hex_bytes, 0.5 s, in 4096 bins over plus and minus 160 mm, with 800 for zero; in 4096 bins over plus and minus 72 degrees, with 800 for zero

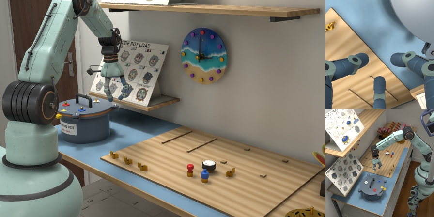R -207 447 1624, 4 100 -5, 38 3 93, 35, tips 0 -26 146, 22 13 146, -22 12 147. Base. Camera 658, 0 29 96, 100 0 0

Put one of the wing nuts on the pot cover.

26A6779D17F7810651C00800800800800800800800800800800800800
